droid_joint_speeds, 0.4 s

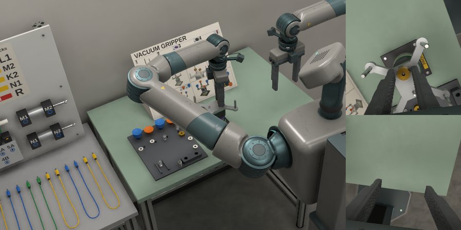R joints 117 32 -96 124 -66 85 -95, 445 -101 179, 0 0 -100, 9 -100 0, 84. L joints 113 36 -102 116 108 -84 155, 518 147 136, -1 0 -100, -98 21 1, 32. Torso joints 618. Base. Camera -773 725 1355, 71 -21 -67, -37 -92 -11

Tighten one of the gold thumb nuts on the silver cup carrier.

[0.00, 0.00, 0.00, 0.00, 0.00, 0.00, 0.00, 0.34, 0.00, 0.00, 0.00, 0.00, -0.01, 0.01, 0.02, 1.00, 0.000, 0.000, 0.000, 0.000]
